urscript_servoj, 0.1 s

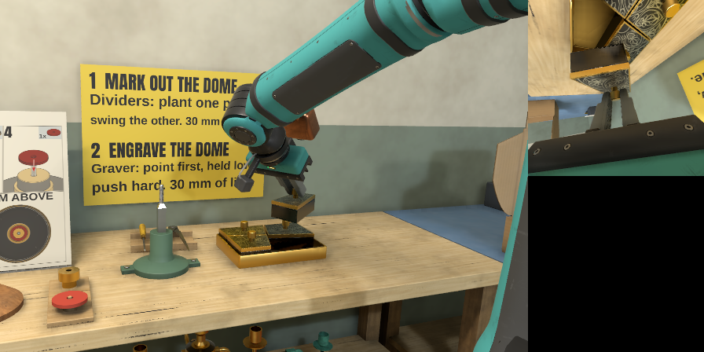R joints -7 -9 123 -54 59 97, 608 -90 133, 34 -65 -68, 89 46 1, 15. Camera -186 429 338, 86 -48 -19, -48 -88 5
servoj([-0.1175, -0.1500, 2.1529, -0.9372, 1.0221, 1.6852])
rq_move(221)

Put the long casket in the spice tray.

servoj([-0.1564, -0.1094, 2.1148, -0.8950, 1.2191, 1.8546])
rq_move(255)
